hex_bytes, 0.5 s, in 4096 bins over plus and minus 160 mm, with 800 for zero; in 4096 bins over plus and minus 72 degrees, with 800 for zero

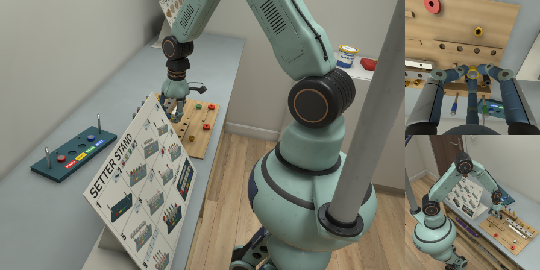R -39 593 987, 1 100 0, -56 1 -83, 19, tips 0 -17 146, 16 9 146, -15 9 146. Base. Camera 688, 6 56 83, 99 -10 0

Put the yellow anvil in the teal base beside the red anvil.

5A1D21756808802836F88800800800800800800800800800800800800
